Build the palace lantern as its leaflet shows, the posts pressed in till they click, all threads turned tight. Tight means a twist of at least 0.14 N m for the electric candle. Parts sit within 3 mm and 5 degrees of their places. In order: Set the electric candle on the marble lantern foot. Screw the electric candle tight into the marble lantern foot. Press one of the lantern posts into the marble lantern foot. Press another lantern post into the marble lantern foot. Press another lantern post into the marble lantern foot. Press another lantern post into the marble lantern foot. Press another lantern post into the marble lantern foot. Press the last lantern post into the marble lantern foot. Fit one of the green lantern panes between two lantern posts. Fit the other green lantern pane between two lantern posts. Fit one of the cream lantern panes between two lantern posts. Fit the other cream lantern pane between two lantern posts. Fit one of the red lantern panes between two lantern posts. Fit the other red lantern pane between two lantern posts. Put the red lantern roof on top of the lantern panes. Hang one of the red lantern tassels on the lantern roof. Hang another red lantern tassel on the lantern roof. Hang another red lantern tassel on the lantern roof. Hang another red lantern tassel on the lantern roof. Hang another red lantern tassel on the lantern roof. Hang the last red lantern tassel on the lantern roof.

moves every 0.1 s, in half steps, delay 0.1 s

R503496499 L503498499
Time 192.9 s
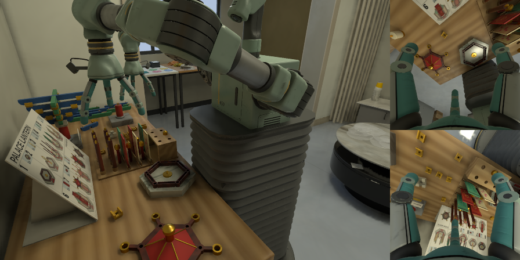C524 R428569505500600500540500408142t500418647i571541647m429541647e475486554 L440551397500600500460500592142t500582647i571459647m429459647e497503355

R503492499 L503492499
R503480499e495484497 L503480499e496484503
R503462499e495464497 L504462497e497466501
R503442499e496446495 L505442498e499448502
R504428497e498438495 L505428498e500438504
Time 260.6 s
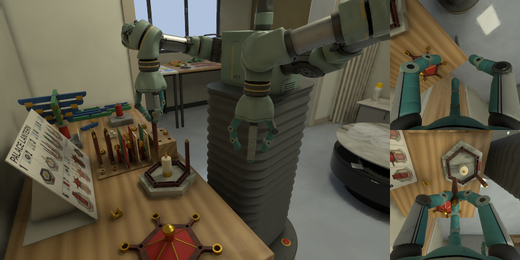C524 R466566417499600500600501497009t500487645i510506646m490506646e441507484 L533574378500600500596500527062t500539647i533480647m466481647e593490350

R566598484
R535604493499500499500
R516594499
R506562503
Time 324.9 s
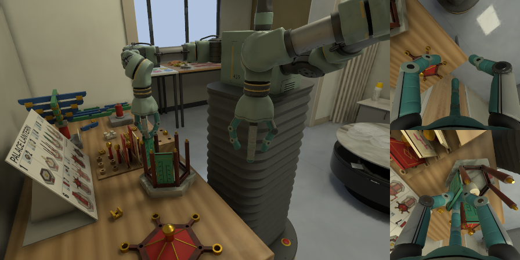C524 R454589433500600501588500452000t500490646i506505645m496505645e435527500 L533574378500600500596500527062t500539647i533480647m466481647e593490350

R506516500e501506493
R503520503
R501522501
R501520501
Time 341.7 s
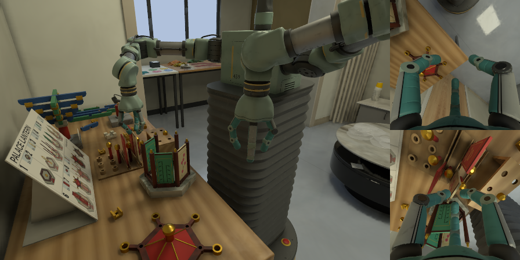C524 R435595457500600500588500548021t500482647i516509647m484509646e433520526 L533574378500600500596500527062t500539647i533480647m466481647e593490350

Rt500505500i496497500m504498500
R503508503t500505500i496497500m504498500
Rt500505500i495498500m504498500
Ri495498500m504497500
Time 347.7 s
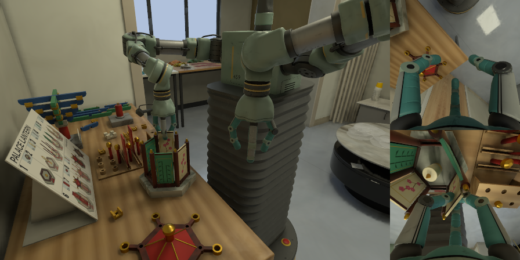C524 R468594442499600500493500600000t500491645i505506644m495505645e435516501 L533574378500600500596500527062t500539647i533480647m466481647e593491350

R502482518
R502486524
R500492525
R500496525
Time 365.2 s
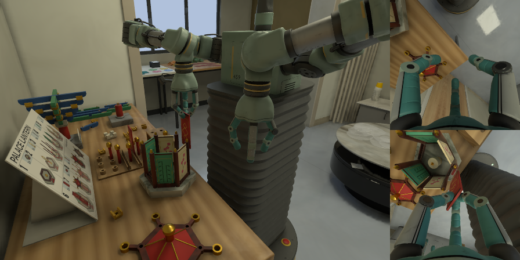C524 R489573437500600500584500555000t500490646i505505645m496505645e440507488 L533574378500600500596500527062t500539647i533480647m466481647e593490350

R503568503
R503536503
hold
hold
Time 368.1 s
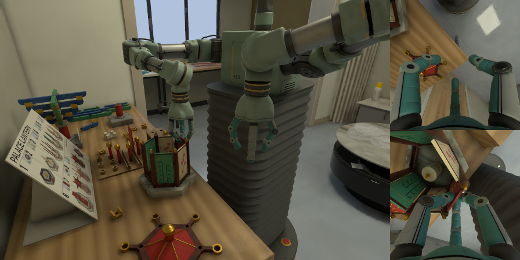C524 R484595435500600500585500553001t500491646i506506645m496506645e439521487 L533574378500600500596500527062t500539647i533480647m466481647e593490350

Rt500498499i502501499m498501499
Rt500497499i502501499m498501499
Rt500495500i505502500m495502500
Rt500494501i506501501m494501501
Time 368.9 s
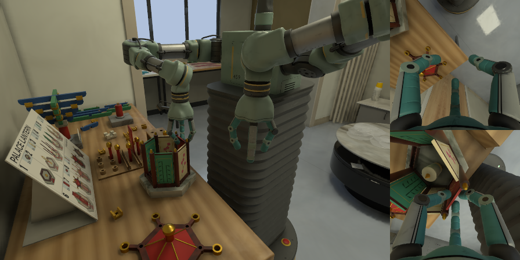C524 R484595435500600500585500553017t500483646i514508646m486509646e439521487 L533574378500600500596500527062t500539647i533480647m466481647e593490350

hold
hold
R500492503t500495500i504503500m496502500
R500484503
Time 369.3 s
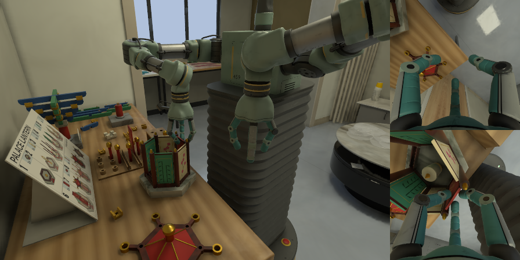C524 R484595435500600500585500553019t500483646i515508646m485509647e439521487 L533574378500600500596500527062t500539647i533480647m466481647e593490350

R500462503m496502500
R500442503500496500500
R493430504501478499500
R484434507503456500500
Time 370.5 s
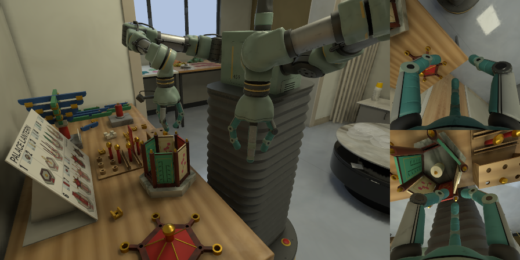C524 R471582440500600504518496598028t500478646i519511646m481511647e438506496 L533574378500600500596500527062t500539647i533480647m466481647e593490350

R486528509501458499500
hold
hold
hold
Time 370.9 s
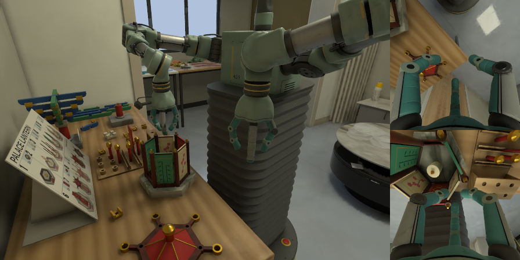C524 R469586441500600505495495600028t500478646i519511646m481511647e437507498 L533574378500600500596500527062t500539647i533480647m466481647e593490350

hold
R503522503t500504500i497498500m504498500
R501544504t500505500
R501552504499500499500i496498500m504498500
R501540504t500505500i496498500m505497500
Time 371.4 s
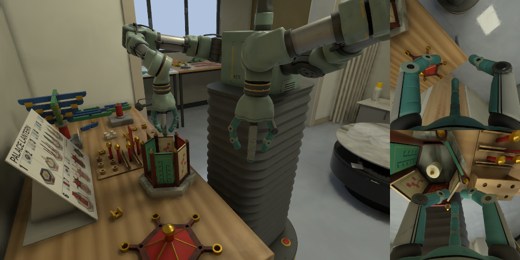C524 R469589441500600505494495600023t500481647i517510646m483510647e437509497 L533574378500600500596500527062t500539647i533480647m466481647e593490350

R501520501t500505500i496498500
Rt500505500i496497500m505497500
Rt500505500i496497500m505497500
Rt500505500i496497500m505497500
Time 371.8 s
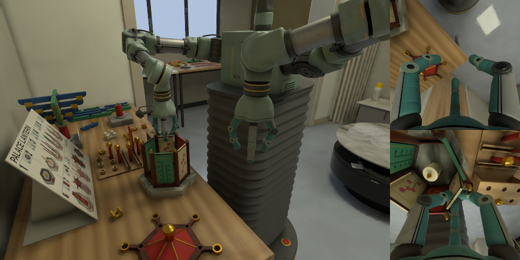C524 R469594441500600505494495600012t500487647i513508646m488507647e436513497 L533574378500600500596500527062t500539647i533480647m466481647e593490350

R500498506497500500500t500499500i496497500m505497500
R500498508494500500500i501500500m506496499
R499500513493500501500t500503499i498499499m503497498
R500500514492500500500t500516493i485491490m515490489
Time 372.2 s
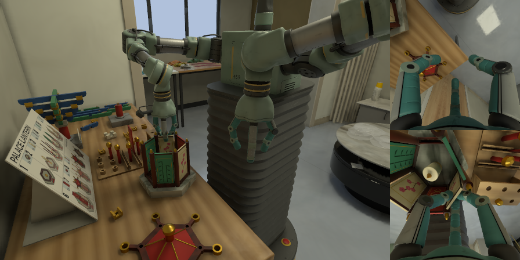C524 R469594442500600504494496600007t500487647i510506647m492505648e436513498 L533574378500600500596500527062t500539647i533480647m466481647e593490350

R501500513t500527484i472484477m526484476
Rt500532477i467480467m533479465
Rt500530478i468480469m532479467
Ri469480470m531479468
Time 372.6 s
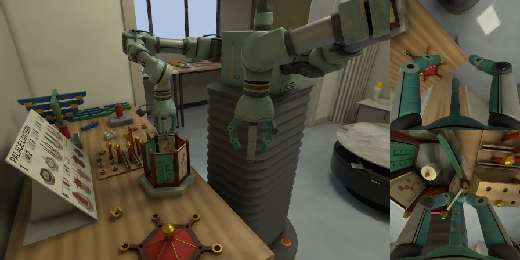C524 R469594443500600500494500600000t500490646i506505644m496505645e435513501 L533574378500600500596500527062t500539647i533480647m466481647e593490350

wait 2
Rt500516491i483489487m518488486
Rt500500501i499500500m501500500
Rt500499500i501501500m499501500
Rt500498500i502501500m498501500
Rt500497499i503501499m497501499
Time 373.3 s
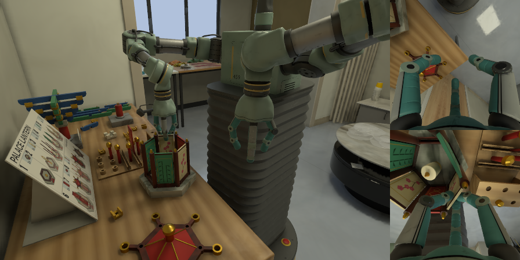C524 R469594443500600500495500600005t500488647i507507645m494507646e435514501 L533574378500600500596500527062t500539647i533480647m466481647e593490350

Rt500495499i504501500m494502500
Rt500494499i505501501m493502500
Rt500497500i505501502
Rm496501501
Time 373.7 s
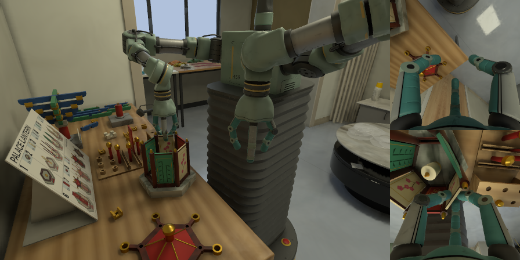C524 R469594443500600500494500600015t500483646i512508645m488508646e435514501 L533574378500600500596500527062t500539647i533480647m466481647e593490350

hold
hold
Ri501500500
hold
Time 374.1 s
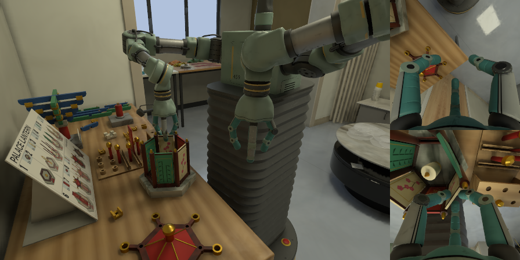C524 R469594443500600500494500600018t500483646i514508646m486509647e435514501 L533574378500600500596500527062t500539647i533480647m466481647e593490350

hold
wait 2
R500492503t500495500i504503500m495502500
R500482503
R500456503500506500500t500496500
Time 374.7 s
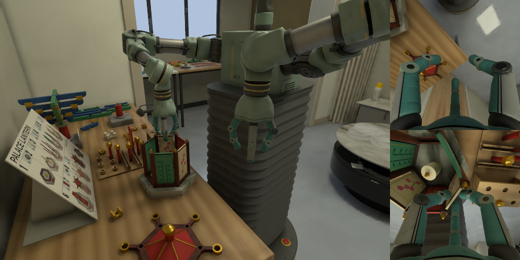C524 R469594443500600500494500600020t500482646i515509646m485509647e435513501 L533574378500600500596500527062t500539647i533480647m466481647e593490350

R494432506500514500500
R472414523500532500500i501500500
R444416543500550500500e499450575
R417436564500564500500
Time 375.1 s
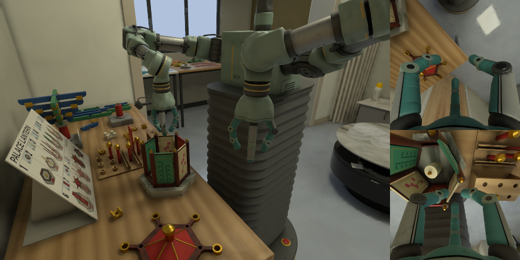C524 R468586444500600500501500600028t500478646i519511646m481511647e436509504 L533574378500600500596500527062t500539647i533480647m466481647e593490350

R397462578500572500500
R387484585500572500500
R384494588500572500500
R383498587501572501500
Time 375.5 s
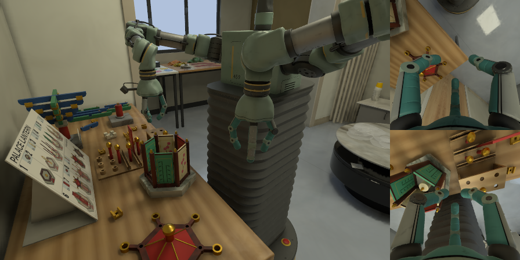C524 R453578454500600500536500593028t500478646i519511646m481511647e435505521 L533574378500600500596500527062t500539647i533480647m466481647e593490350

R386504587501572501500
R390522583501572501500
R401544574501570501500
R430566557501560501500
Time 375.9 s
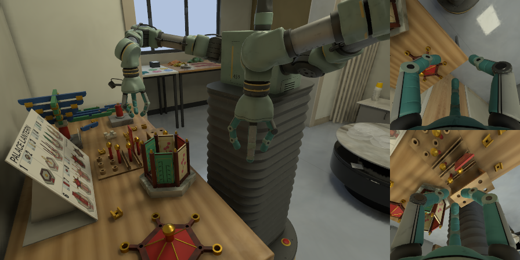C524 R435579468500600500569500572028t500478646i519511646m481511647e436508537 L533574378500600500596500527062t500539647i533480647m466481647e593490350

R458574534501546501500
R482556516500528503500
R496532504
R501508501499506501500
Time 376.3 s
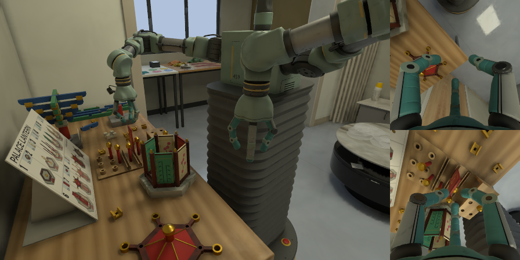C524 R425590475501600500587499550028t500478646i519511646m481511647e436515542 L533574378500600500596500527062t500539647i533480647m466481647e593490350

hold
hold
hold
hold
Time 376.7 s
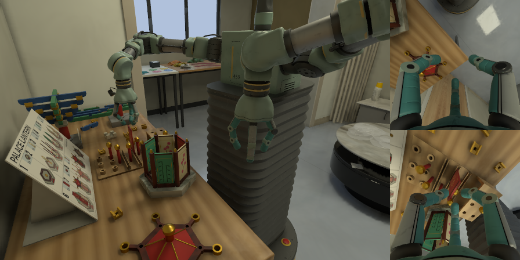C524 R425591475500600500588500547028t500478646i519511646m481511647e436516543 L533574378500600500596500527062t500539647i533480647m466481647e593490350

hold
R503498500
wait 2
R504522499t500504500i496498500m504497500
R504544499
R503550500t500504500i496498500m505497500
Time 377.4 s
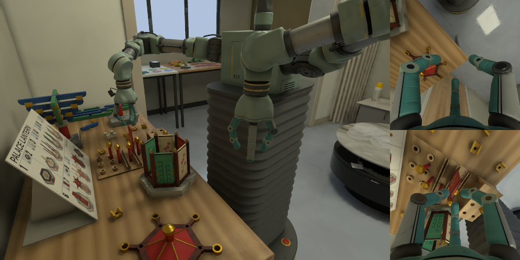C524 R425593475500600500588500547025t500480646i518510647m482510647e436516543 L533574378500600500596500527062t500539647i533480647m466481647e593490350

R503540500t500504500i496498500m505498500
R500520500t500504500i496497500m505498500
Rt500504500i496497500m505497500
Rt500504500i496497500m505497500
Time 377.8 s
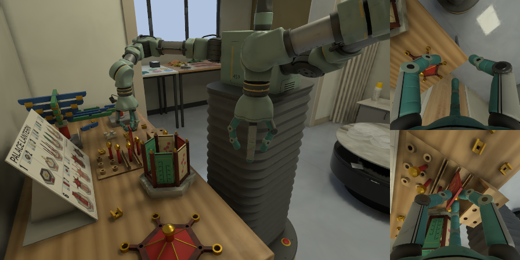C524 R425599475500600500588500547014t500485646i513507647m488507647e436520542 L533574378500600500596500527062t500539647i533480647m466481647e593490350

Rt500504500i495498500m505497500
Ri495498500m505497500
Rt500499500i499500500m506496499
Rt500507496i493495495m508494494
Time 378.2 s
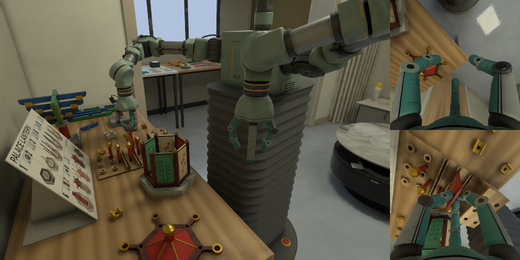C524 R425599474500600500588500547006t500487647i508506647m492505648e436520542 L533574378500600500596500527062t500539647i533480647m466481647e593490350

R503494500t500519489i479487484m521486483
R503476500t500529481i468481471m530481470
R503454500t500530479i467481468m531480468e501474499
R501434501m532480467e503464500
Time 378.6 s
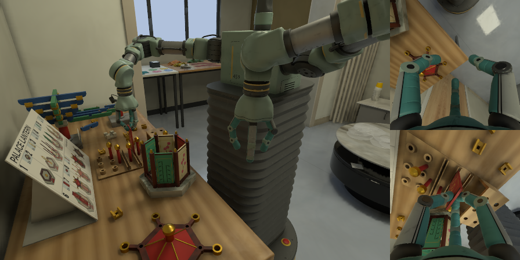C524 R425598474500600500588500547000t500489646i505504645m495504646e436520542 L533574378500600500596500527062t500539647i533480647m466481647e593490350

R503426503t500528480i469481469
R504422501
R503422500
R503420500
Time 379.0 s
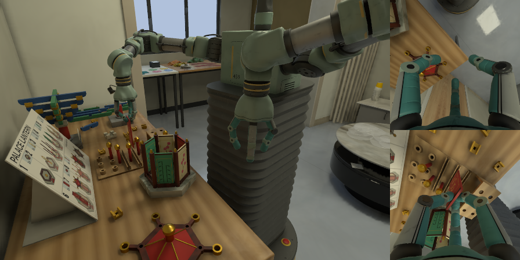C524 R425587475500600500588500547000t500489645i505504645m495504645e437514543 L533574378500600500596500527062t500539647i533480647m466481647e593490350

R501418501
R501404501
R501390499
R507376487501498501500
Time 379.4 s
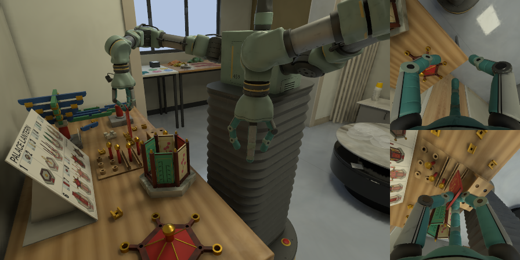C524 R425574475500600500588500547000t500489645i505504645m495504645e438508544 L533574378500600500596500527062t500539647i533480647m466481647e593490350

R517372472
R529388442501496501500
R543412414501496499500e501438411
R550444389501496499500
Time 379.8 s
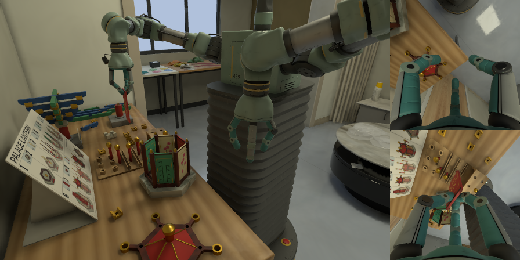C524 R427555469499600500587500548000t500489645i505504645m495504645e439499541 L533574378500600500596500527062t500539647i533480647m466481647e593490350

R557470377501496499500
R560486371500496500500
R562494370500494500500
R562498370
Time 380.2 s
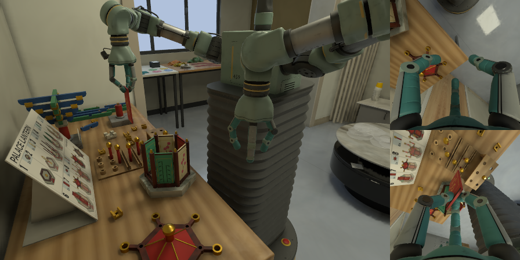C524 R436550450500600501586499550000t500489645i505504645m495504645e439492523 L533574378500600500596500527062t500539647i533480647m466481647e593490350

R562498370497494500500
R560500371
R560506374497496500500
R555530385500496500500
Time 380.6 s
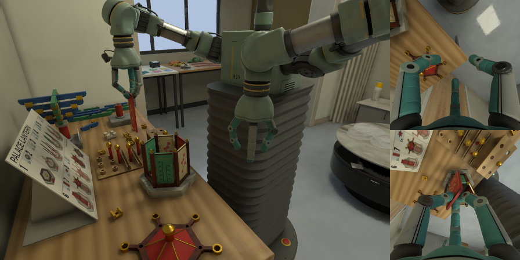C524 R445550429500600501585500553000t500489645i505504645m495504645e441491502 L533574378500600500596500527062t500539647i533480647m466481647e593490350

R548560401500496500500
R531596435
R517620466
R506634491497498500500
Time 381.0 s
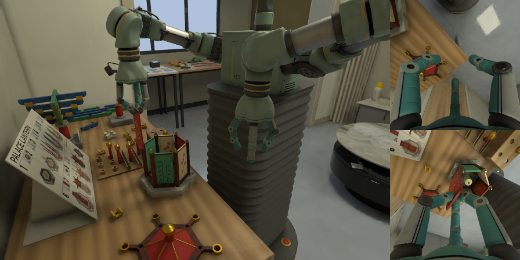C524 R452560414500600501584499555000t500489645i505504645m495504645e445495484 L534574378500600500596500527062t500539647i533480647m466481647e593490350

R503636503
R500624506
R501604504
R501568504
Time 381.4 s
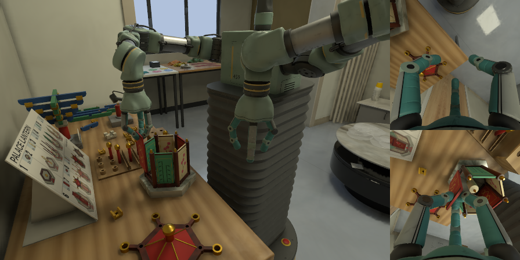C524 R452581413500600501583499555000t500490645i505504645m495504645e442509482 L533574378500600500596500527062t500539647i533480647m466481647e593490350

R503536503
hold
hold
hold
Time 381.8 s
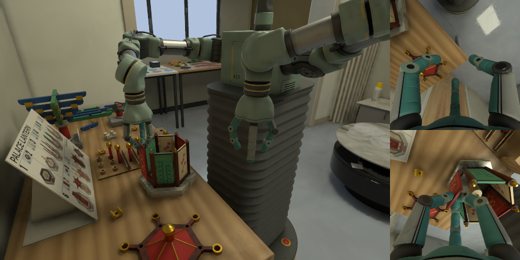C524 R453588413500600500583500555000t500490645i505504645m495504645e441514481 L533574378500600500596500527062t500539647i533480647m466481647e593490350

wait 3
R499498504
hold
hold
R504498510
R510498516499500499500
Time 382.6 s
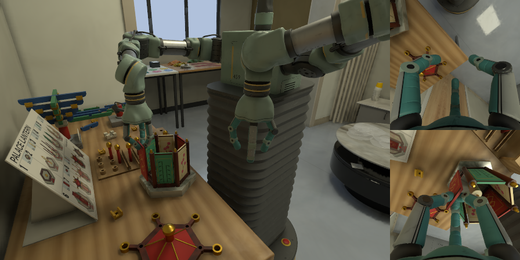C524 R452588413500600500583500555000t500490645i505504645m495504645e441515482 L533574378500600500596500527062t500539647i533480647m466481647e593490350

R517500520
R520500520
R518504515
R513506513
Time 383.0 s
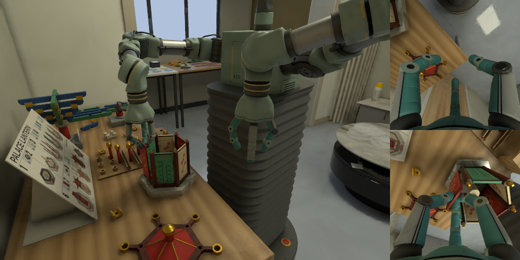C524 R454588415501600500583499555000t500490645i505504645m495504645e441515484 L533574378500600500596500527062t500539647i533480647m466481647e593490350

R509512508
R506516506
R503520506
R501520504
